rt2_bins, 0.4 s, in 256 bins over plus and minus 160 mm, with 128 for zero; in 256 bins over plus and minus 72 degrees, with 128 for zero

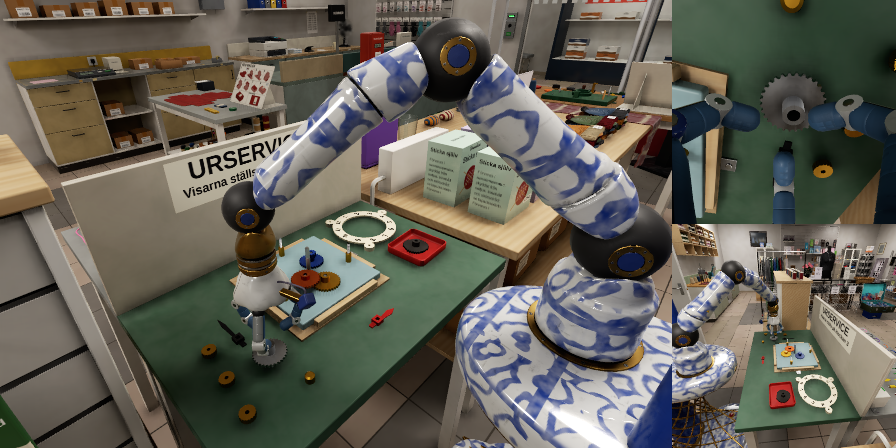R 443 340 58, 0 -1 -100, 26 97 -1, 41, tips 0 -28 132, 25 14 132, -25 14 132. Base. Camera 11 580 549, 63 -60 -49, -70 -72 -2

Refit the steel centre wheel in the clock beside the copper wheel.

0 125 132 123 128 128 128 182 128 128 128 128 128 128 128 128 128 128 128 128
